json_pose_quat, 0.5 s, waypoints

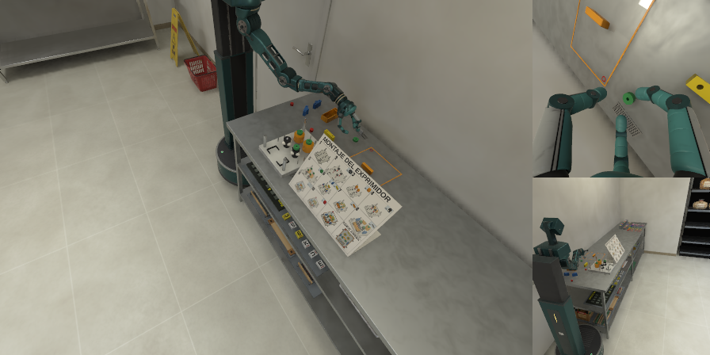R 766 228 98, 57 18 -80, -82 4 -57, 50, tips 0 -33 152, 28 16 152, -29 17 152. Base. Camera 1376 -753 1005, -50 36 -79, 54 84 3
{"arm": {"position": [0.766, 0.228, 0.098], "rotation": [0.277, -0.678, 0.665, -0.146], "gripper": 0.050, "thumb": [0.000, -0.033, 0.152], "index": [0.028, 0.016, 0.152], "middle": [-0.029, 0.017, 0.152]}, "base": [0.000, 0.000, 0.000]}

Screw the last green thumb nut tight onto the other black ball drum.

{"arm": {"position": [0.789, 0.274, 0.092], "rotation": [0.298, -0.752, 0.547, -0.215], "thumb": [0.000, -0.034, 0.152], "index": [0.029, 0.017, 0.152]}}
